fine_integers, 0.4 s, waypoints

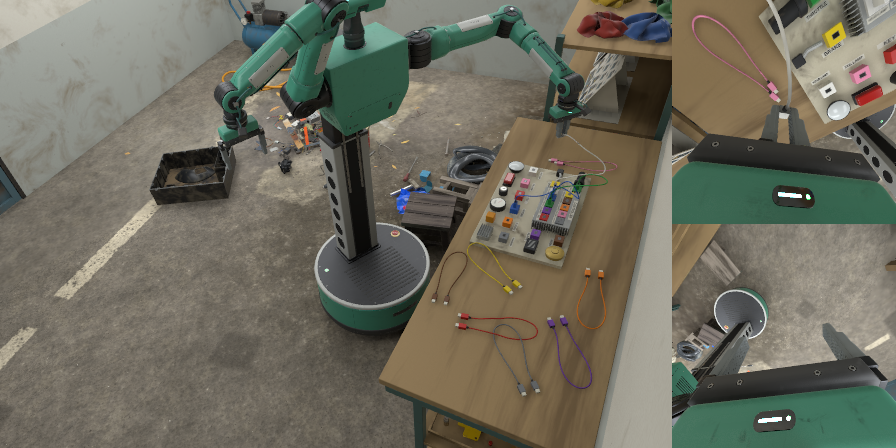R 262 -537 510, 0 0 -100, 0 -100 0, 110. L 475 633 176, 0 1 -100, -25 -97 -1, 15. Base. Camera 1621 -906 1471, -66 31 -68, 52 85 -12
26168,-53676,50997,31405,1,-51,11000,47477,63346,17570,-31064,4004,14,1483,0,0,0

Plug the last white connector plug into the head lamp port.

26149,-53700,50987,31420,-1,-34,11000,45034,55469,20570,-30422,-3464,-4853,0,9,-8,-2
